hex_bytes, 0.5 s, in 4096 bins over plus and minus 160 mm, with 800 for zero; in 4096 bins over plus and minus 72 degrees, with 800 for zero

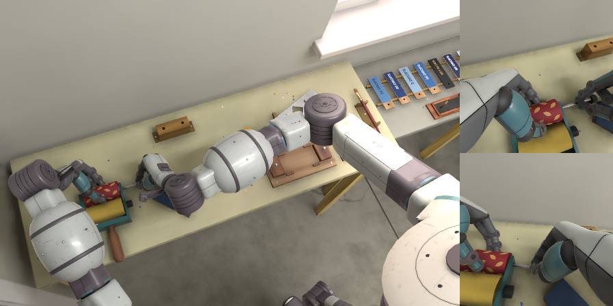R -169 1198 416, -46 89 -8, -17 0 99, 0, tips 24 51 152, 26 66 154, 9 56 78. L -289 1195 383, 55 80 -25, 31 -47 -83, 44, tips 21 -25 153, 30 -88 154, 6 -91 154. Base. Camera 1237, 8 91 40, 100 -8 0

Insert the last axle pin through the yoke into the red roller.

8917E08518027FB800FF17D77738397EC88483A7FA7EF89A800800800800800800C22800800800800800800800800800800800800
